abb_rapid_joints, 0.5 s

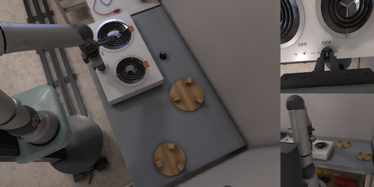R joints -65 4 -46 127 2 45 18, 392 127 106, 8 0 -100, 0 -100 0, 13. Torso joints 404. Base. Camera 391 -322 868, 13 31 -94, 91 -41 -1
MoveAbsJ [-65.3,4.2,-46.2,127.2,2.3,45.4,17.9], vmax, fine, tool0;
g_MoveTo 12.8;
Set_torso [404.0];
Set_base [0.0,0.0,0.0];

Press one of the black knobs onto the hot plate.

MoveAbsJ [-63.5,7.5,-45.5,128.4,5.9,42.0,14.8], vmax, fine, tool0;
g_MoveTo 0.3;
Set_base [0.0,0.2,0.0];
